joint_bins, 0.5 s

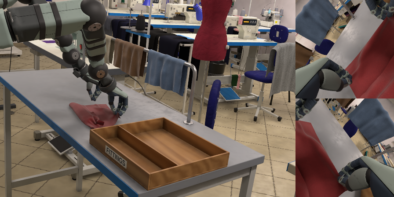R joints 107 17 44 93 37 22 -18, 581 -109 864, 1 0 -100, 100 4 1, 0, tips 13 37 103, 18 47 104, 3 46 104, -11 43 102. L joints 112 6 28 89 19 12 -19, 592 85 859, -1 -1 -100, -98 22 1, 0, tips 12 -36 104, 17 -43 106, 3 -42 105, -11 -42 102. Torso joints 750. Base. Camera -175 -1245 1354, 59 75 -30, 80 -60 9

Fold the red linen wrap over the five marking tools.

131 129 128 135 129 133 131 0 128 128 128 128 128 128 128 128 128 128 128 128 129 129 125 120 117 116 113 13 127 135 129 129 122 129 128 124 128 128 124 128 128 128 128 128
